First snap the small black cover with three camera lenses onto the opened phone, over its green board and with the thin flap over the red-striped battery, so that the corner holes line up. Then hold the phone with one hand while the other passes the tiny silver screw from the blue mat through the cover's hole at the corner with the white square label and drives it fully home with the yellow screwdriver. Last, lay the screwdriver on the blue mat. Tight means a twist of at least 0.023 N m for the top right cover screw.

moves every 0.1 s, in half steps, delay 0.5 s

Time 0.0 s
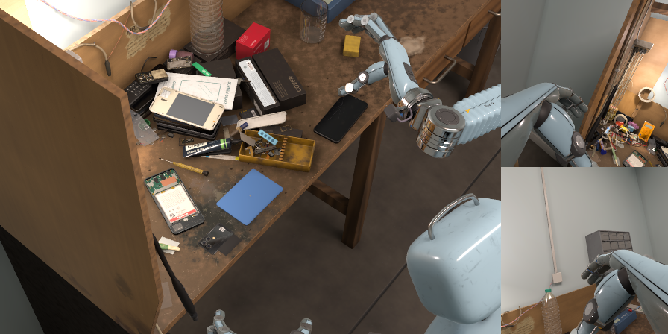C552 R543754513421553532507457590108t516523626i525655627m507655627r489656622l472656603e638770500 L503770384502551586600503496108t516477626i525345627m506345627r489344622l472344603e517799293

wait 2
Lr500512503l500503502
Lr499548501l502530515
Li501500500r500579478l507572508
Lr501577450l509588473
Lr502545454l505561449
Lr501514475l502525456
Lr501502495l501504480
Lr501501497l502501496
Ll502500497
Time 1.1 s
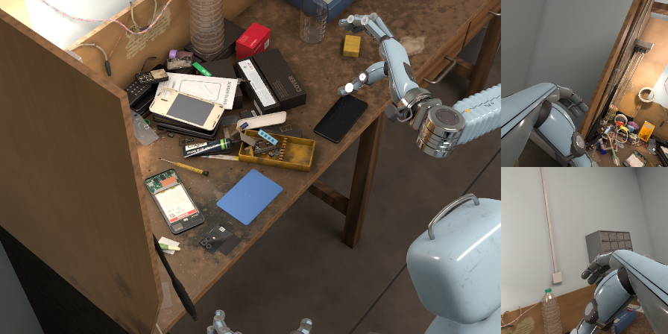C552 R543754513421553532507457590108t516523626i525655627m507655627r489656622l472656603e638770500 L503770384502551586600503497108t516477626i525345627m506345627r488392622l474376618e517799293

L500500503t500495500i500506500m500506500r500500495l501499495
L502500517496502502500t500492502i500512500m500512500
L505500535492506504500t500490501i500512500m500512500
L505500561488508506500t500490500i500512500m500512500
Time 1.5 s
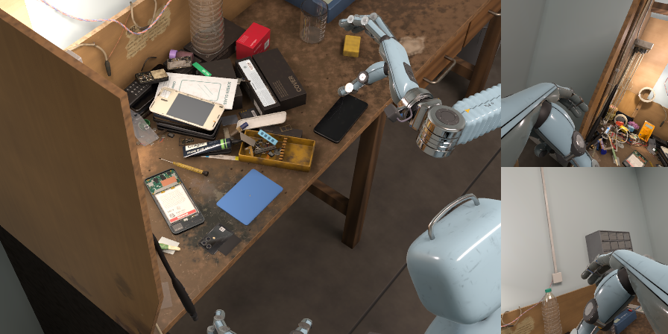C552 R543754513421553532507457590108t516523626i525655627m507655627r489656622l472656603e638770500 L503770384502551586600503497108t516477627i526345627m506345627r490436578l479439569e517799293

L506500582485510509500t500488500i500501500m501500500
L509500594481512511500t500497501i500501501m500501501r500500498l500500499
L511500596481514511500t500500498i500504500m500505500r500500499l501500500
L509502594481514511500t500495499i500504500m500505500
